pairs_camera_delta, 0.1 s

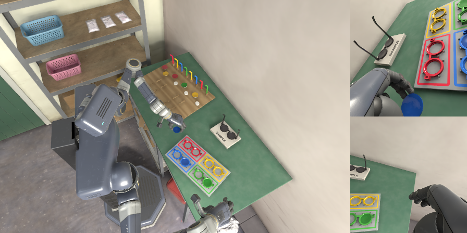R 161 371 913, -9 20 98, 95 -28 15, 96, tips 15 -12 123, 21 106 124, 4 106 125, -13 107 122, -28 104 102. L 10 81 1393, 0 55 83, -99 -12 8, 42, tips 15 -18 124, 24 -75 126, 6 -75 125, -10 -40 64, -22 -39 58. Base. Camera 1274, 0 -55 -83

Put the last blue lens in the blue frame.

R: position x=+0 y=+0 z=+0 | L: position x=+1 y=+43 z=-29 rotation rx=+0.0 ry=+3.0 rz=+4.6 grip=-15 thumb thumb_x=+0 thumb_y=-2 thumb_z=+1 index index_x=+0 index_y=+1 index_z=+0 middle middle_x=+0 middle_y=+2 middle_z=+0 ring ring_x=+0 ring_y=+0 ring_z=+0 little little_x=+0 little_y=+0 little_z=+0 | base forward=+0 left=+0 turn_left=+0.0
